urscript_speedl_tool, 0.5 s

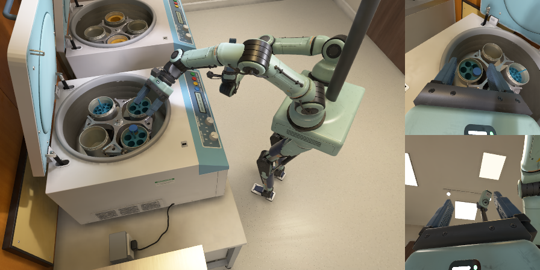R 120 714 932, 0 -100 0, -11 0 -99, 94. L -224 792 693, -65 52 -56, -66 -1 76, 70. Camera 1822, 0 82 58, 100 0 0

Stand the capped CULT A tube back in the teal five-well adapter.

speedl(in_tool([0.000, 0.000, 0.000, 0.00, 0.00, 0.00]), a=5) # right
rq_move(0) # right
speedl(in_tool([0.004, -0.003, -0.006, -0.01, 0.00, 0.02]), a=5) # left
rq_move(65) # left
